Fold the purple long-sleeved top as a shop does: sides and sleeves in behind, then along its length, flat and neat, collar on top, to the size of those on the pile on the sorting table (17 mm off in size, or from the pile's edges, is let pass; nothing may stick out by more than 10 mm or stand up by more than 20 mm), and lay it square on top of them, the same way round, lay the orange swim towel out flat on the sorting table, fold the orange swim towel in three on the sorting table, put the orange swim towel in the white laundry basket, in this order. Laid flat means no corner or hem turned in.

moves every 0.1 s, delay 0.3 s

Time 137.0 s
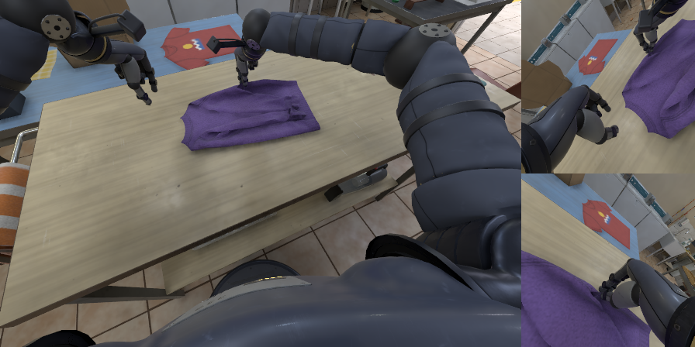C558 R489594402498600508470492595000t515540625i525548625m507551626r490542556l478542551e568543336 L436572355500600500498500400018t515476625i515430626m507456575r490460566l478461560e382555278 E485558

hold
hold
hold
hold
hold
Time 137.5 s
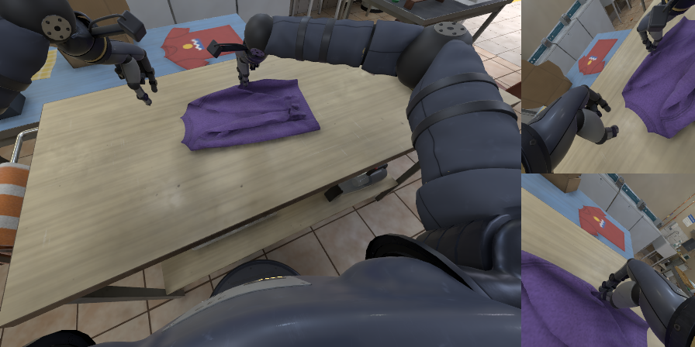C558 R489592399496599513472486595000t515540625i525548625m507551626r490543556l478542551e572542335 L436572355500600500498500400018t515476625i515430626m507456575r490460566l478461560e382555278 E485558

hold
R501500495502500501500
R502500490504501502500
R504500485507501503500
R505500481508501503500
R505500480509502503500
R504501481509502504500
R504503481508502504500e513504496
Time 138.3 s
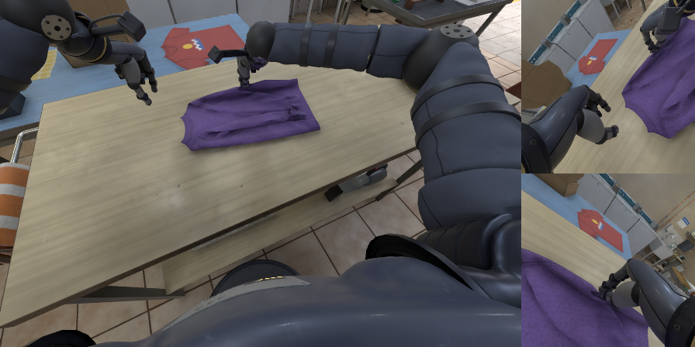C558 R490592396494598517473482594000t515539625i525548625m507551626r490543556l478542551e576543334 L436572355500600500498500400018t515476625i515430626m507456575r490460566l478461560e382555278 E485558

R504506481508502503500
R505508482508502503500
R504511483508501503500
R503510487506501503500
R502507491504501502500
